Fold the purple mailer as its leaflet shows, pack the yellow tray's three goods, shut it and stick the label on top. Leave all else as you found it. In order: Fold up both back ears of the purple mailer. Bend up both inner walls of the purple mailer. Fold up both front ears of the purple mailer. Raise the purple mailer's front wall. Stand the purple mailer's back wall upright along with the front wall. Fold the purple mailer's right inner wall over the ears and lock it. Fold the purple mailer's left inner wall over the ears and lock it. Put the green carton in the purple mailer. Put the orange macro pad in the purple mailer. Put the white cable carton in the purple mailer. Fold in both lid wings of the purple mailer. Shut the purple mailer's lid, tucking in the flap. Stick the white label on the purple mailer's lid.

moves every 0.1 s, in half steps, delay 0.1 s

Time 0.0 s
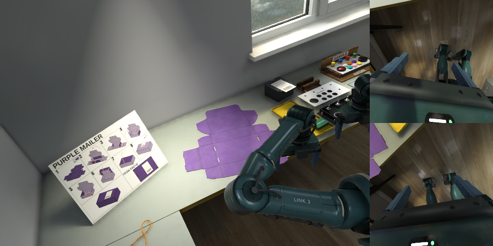C538 R626689434500600500600500502110e698652422 L560683397499600499600501503110e511634342

hold
B501501501
B502504502
B505509503
B507514505
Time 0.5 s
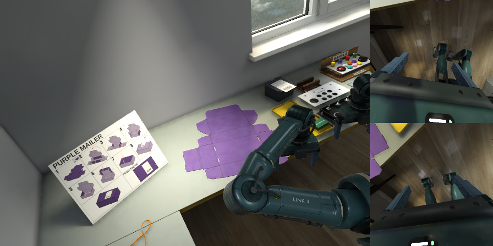C538 R625689435500600500600500503110e697652422 L559683397499600499600501503110e510634342

B509518507
B511521509
B514524511
B515528512
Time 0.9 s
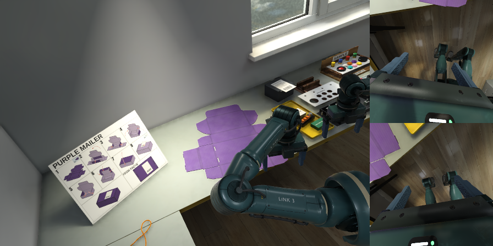C538 R614689438500600500600500505110e688652427 L549683399499600499600501506110e502634343

B516531513
B518533514
B519535514
B519536515
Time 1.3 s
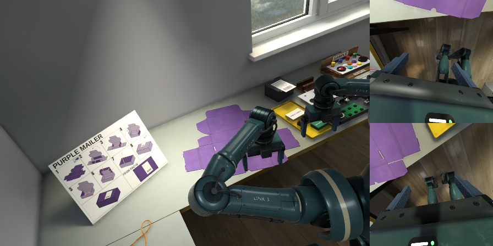C538 R595689444500600500600500509110e671652436 L532683402499600499600501510110e488634344

B519537516
B520537516
B520537515
B520537515
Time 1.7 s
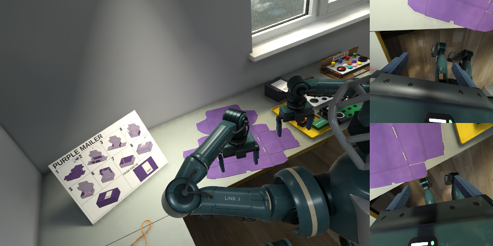C538 R573689450500600500599500514110e649652445 L512683405500600499599501515110e471634345

B519536515
B518533514
B516531513
B515529512
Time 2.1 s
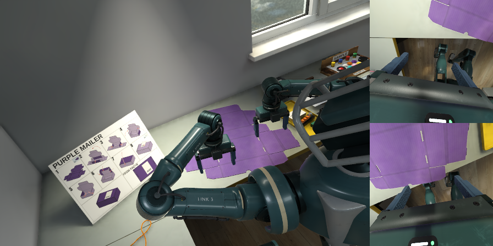C538 R554689454500600500598500518110e628652453 L495683407500600499598500519110e455634345

B514526511
B512522509
B510518508
B508515506
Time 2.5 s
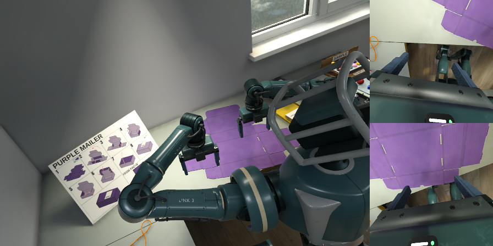C538 R537690457500600500598500521110e612652458 L479683408500600499598500522110e442634344

B506511504
B503506503
hold
hold
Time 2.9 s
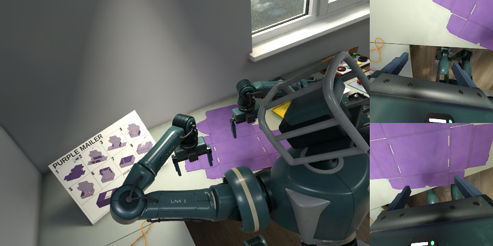C538 R531690458500600500597500523110e605652460 L474683408500600499597500523110e437634344

hold
hold
hold
E488503
E462509
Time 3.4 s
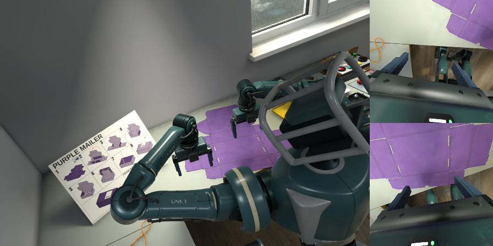C538 R532689458500600500597500523110e605652460 L475683408500600499597501523110e437634344

E429516
E399523
E382527
E383527
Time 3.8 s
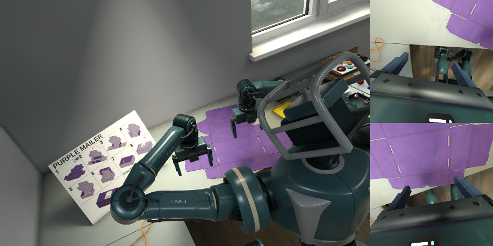C538 R532689458500600500597500523110e605652460 L475683408500600499597501523110e437634344

E401523
E434515
hold
hold
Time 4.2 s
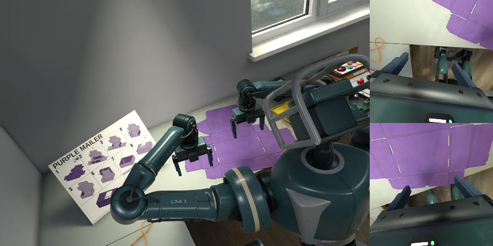C538 R532689458500600500597500523110e605652460 L475683408500600499597501523110e437634344

hold
hold
hold
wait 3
L495500503502498499500
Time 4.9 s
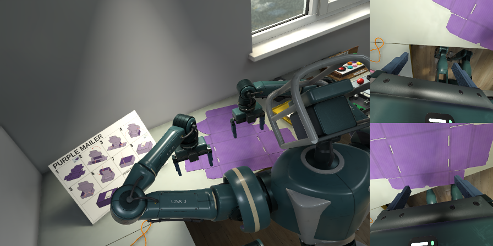C538 R532689458500600500597500523110e605652460 L475683408500600499597501523110e437634344

L487498509503494495500
L480498514506492491500e494524492
L475498519509490490500e492530490
L468498523510488486500e488542489
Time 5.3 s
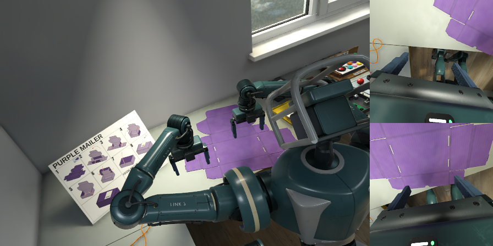C538 R532689458500600500597500523110e605652460 L472683410504600503596495528110e436637343

L462502528510488484500e487550495
L457508533511486482500e485560494
L456514537511486478500e486568505
L457520541511488478500e487572513
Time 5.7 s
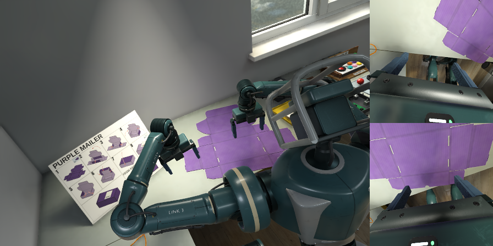C538 R532689458500600500597500523110e605652460 L463684417517598512591480536110e433648341

L462528548510490478500e488574526
Re500500498 L468536556505492479500e491574539
L477544562503496480500
L489544571502500482500e498566567
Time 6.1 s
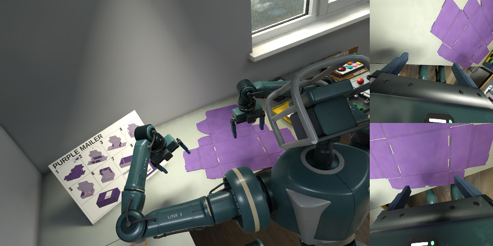C538 R532689458500600500597500523110e605652460 L456690428533593519583462540110e431665346

L502550577500504484500e503554573
L513546581498508489500e508542586
L525544586497512495500e514532596
L534538588496514501500e519516601
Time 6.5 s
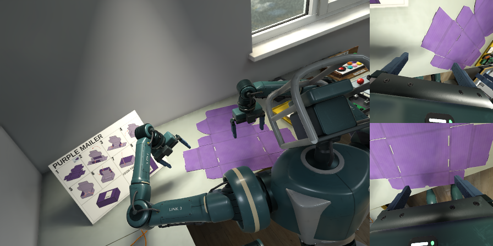C538 R532689458500600500597500523110e605652460 L457700446544588516580453537110e431678364

L539528586494516507500e525502603
L542518582495516513500e529486602
L541510576495518519500e533474594
L537502571495516521500e537466587
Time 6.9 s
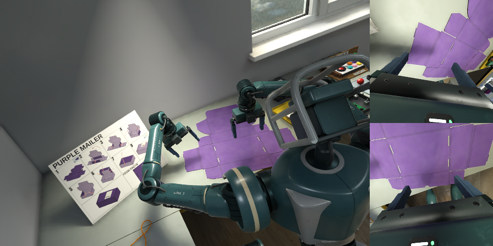C538 R532689458500600500597500523110e605652460 L466706464539592506587461528110e437678386

L530494565496514524500e539460577
L523486557498512526500e539456567
L517480547499510529500e536454554
L511478542500508527500e534454545
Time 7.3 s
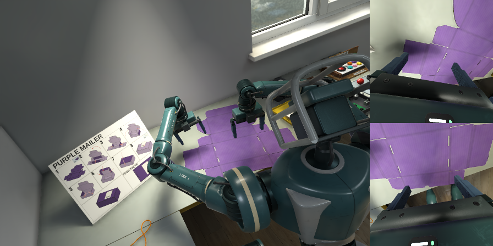C538 R532689458500600500597500523110e605652460 L472704478521598500596479519110e445670404

L506476534501508523500e534460539
L504476528501506521500e529466532
L501480521500502516500e523472522
L501484515502502511500e515482514
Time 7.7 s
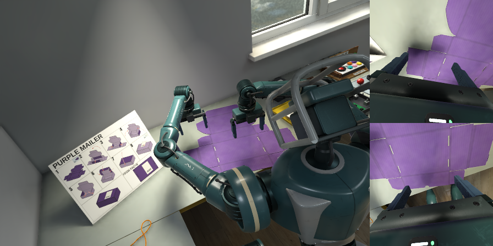C538 R532690458500600500597500523110e605652460 L473699485504600500599496514110e453661413

L500490508501502506500e509490506
Le503494503
hold
hold
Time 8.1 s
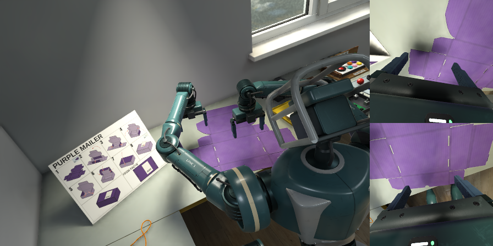C538 R532689458500600500597500523110e605652460 L473697487500600500599500513110e455658415

hold
R533514541500502500460e540488504 L496508501502500500460
R567526582500504500460 L489516502502500500460
R579530599500506500460 L489520502500500500460
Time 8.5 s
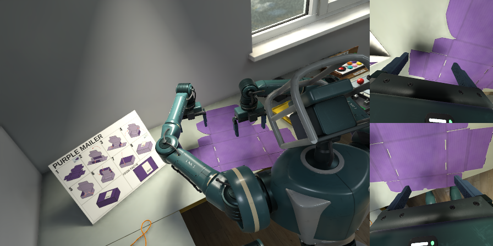C538 R536691464500600500598500521105e608651461 L472698487500600500599500514105e455658415

R577530597500506500460 L487520501500498500460
R578530595500506500460 L485520501500498500460
R578532595500506500460 L487520501500500500460
R574534594500506498460 L489522502500500500460
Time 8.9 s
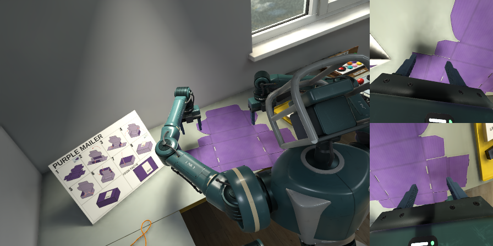C538 R554698485500600499599500517069e623655462 L470703487500600500599500514069e454660414

R568540586502506499460 L490530500500500500460
R544566558502504500460 L496560501500500500460
R518586527500502500460 L502584500500500500460
R502562509500500500463 L504560501500500500463
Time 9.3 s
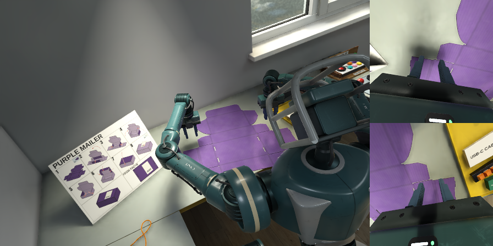C538 R566710501500600499599500513033e630660462 L469713487500600500599500514033e453664414

R500520502 L502520500
R500500500
hold
hold
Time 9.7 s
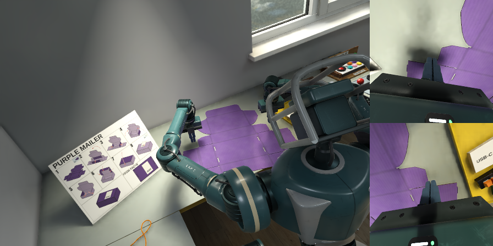C538 R566716501500600500599500514000e630664462 L469718487500600500599500514000e453668413

hold
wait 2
R500518500 L503514503
R500536498 L507528504
R500540498 L507532504
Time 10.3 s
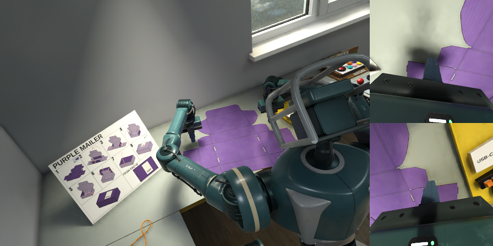C538 R566717501500600500599500514000e630665462 L469719487500600500599500514000e453668414

R500532498 L506526501
R500522500 L504520501
R500516500 L502516500
R500510500
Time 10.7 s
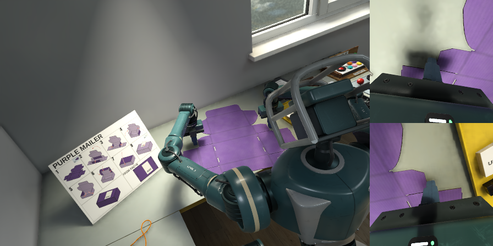C538 R566724501500600500599500514000e630668462 L471725488500600500599500514000e454671414

L498504500
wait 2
R498502500 L502504500
R494500499 L504502501
R490500498 L510502502
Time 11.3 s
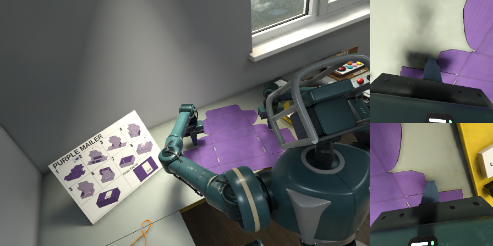C538 R566725501500600500599500514000e630669462 L471726488500600500599500514000e454671414

R488500499 L512502501
hold
hold
L508502502
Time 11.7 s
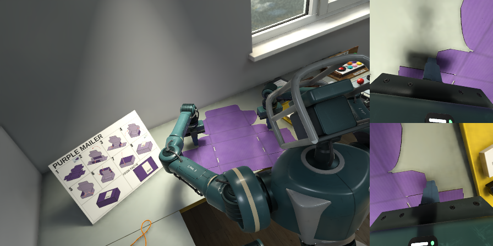C538 R565725501501600500599499513000e629668462 L471726488499600500599501514000e455671414

hold
R492498498 L508500502
R490484498 L510486502
R488468499 L512468501
R480454497 L520454503
R470452495 L530450505
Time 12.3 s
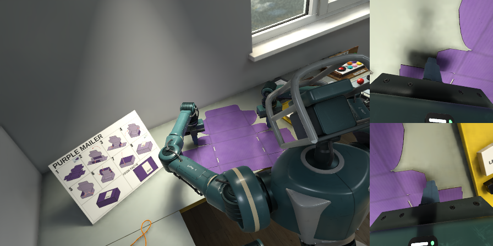C538 R565722501501600500599499513000e628667462 L472723488499600500599501514000e454670415

R458454494 L544452506
R447460491 L555460509
R438472491 L563474511
R434490490 L565490512
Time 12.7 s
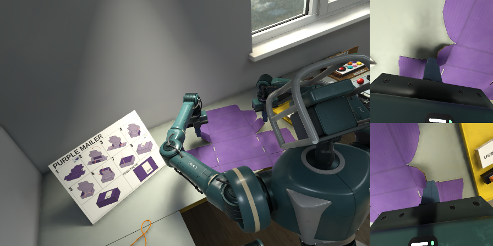C538 R558711500501600500599499513000e622662462 L478712489499600501599501515000e457665417

R438498491 L562498509
R440512492 L562512509
R446532493 L553534509
R456548494 L544548506
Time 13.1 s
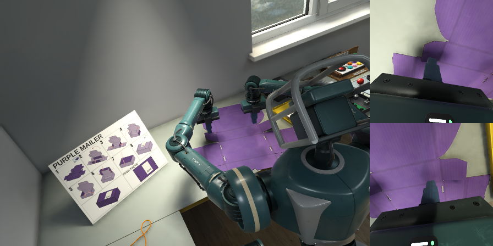C538 R544711498500600499599500514000e609662462 L492712491500600500599500514000e463665422

R472552495 L528552503
R486550499 L514550501
R496534501 L501534502
R496516501502496500500 L498516500500498500500
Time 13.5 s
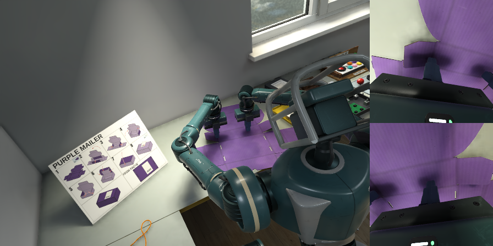C538 R537722497500600499599500514000e603667461 L499723492500600500599500514000e466670424

R485504504502486500500 L491504487500488500500
R473500510500476500500 L481502477500476500500
R466498512500472500500 L474502473500470500500
R469498511500472500500 L477500474500472500500
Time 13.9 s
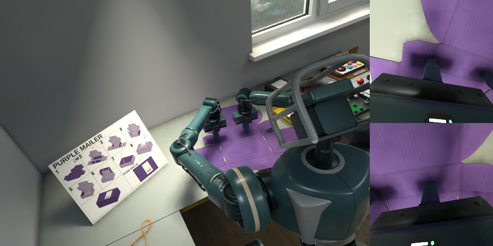C538 R534724498500600500597500523000e599668460 L497724490500600501597500523000e463671422

R480498507500482500500 L487498485500482500500
R493496504 L495496495
R500496502
hold
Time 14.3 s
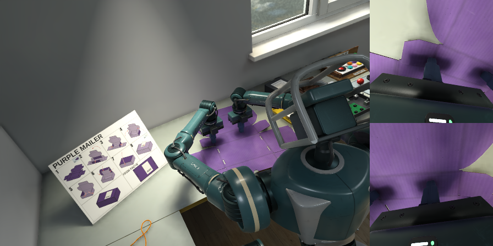C538 R529723500500600499593500536000e591667457 L494724486499600501593500537000e459671418

hold
hold
R536480496500510500500 L492480500500510498500
R571460495500518500500 L480460497500518498500
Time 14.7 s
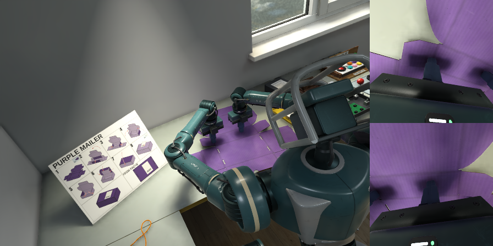C538 R530723499500600500594500535000e592667457 L494724486500600501593500535000e459671419

R587456498500518500500 L472456495500518500500
R586468500500514500500 L465468494500514500500
R588482509498508500500 L451484488
R591494516 L444492484500502500500
